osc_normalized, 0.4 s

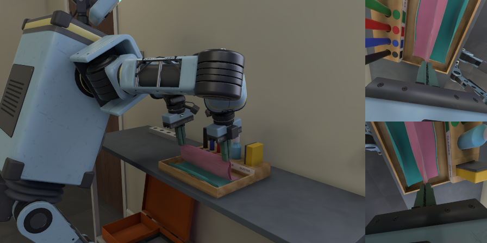R 388 -372 108, 16 2 -99, 99 0 16, 3. L 388 -146 107, 16 -3 -99, -99 0 -16, 3. Base. Camera -335 -1024 452, 62 75 -23, 77 -64 0

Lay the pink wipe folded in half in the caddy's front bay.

[-0.135, -0.001, -0.144, 0.005, -0.131, 0.000, 0.92, -0.133, 0.001, -0.142, 0.002, -0.145, 0.002, 0.92, 0.000, 0.000, 0.000]
